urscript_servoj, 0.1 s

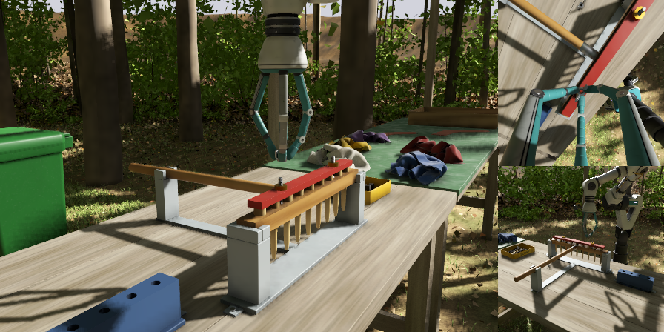R joints 137 -10 102 125 54 65 -53, 348 -516 221, 0 -1 -100, -66 75 -1, 11, tips 0 -12 199, 11 7 199, -9 5 199. Torso joints 315. Base. Camera 636 206 369, -29 -93 -21, -95 30 -1
servoj([2.3950, -0.1738, 1.7774, 2.1761, 0.9448, 1.1357, -0.9322])
rq_move(240)
set_thumb([0.000, -0.012, 0.199])
set_index([0.011, 0.007, 0.199])
set_middle([-0.009, 0.005, 0.199])
set_torso([0.315])
set_base([0.000, 0.000, 0.0000])

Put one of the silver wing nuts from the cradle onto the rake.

servoj([2.4078, -0.2402, 1.7975, 2.1954, 0.9388, 1.1625, -0.9191])
rq_move(255)
set_thumb([0.000, 0.002, 0.194])
set_index([-0.006, -0.004, 0.192])
set_middle([0.008, -0.005, 0.192])
set_base([0.000, 0.000, 0.0002])
